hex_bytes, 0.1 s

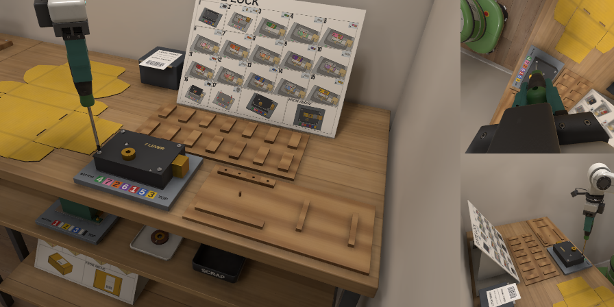R -240 284 606, 1 100 0, -33 0 95, 31. Base. Camera 1368, 2 60 80, 100 -4 0

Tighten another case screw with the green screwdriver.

7FE80181A800800800C4F800800800
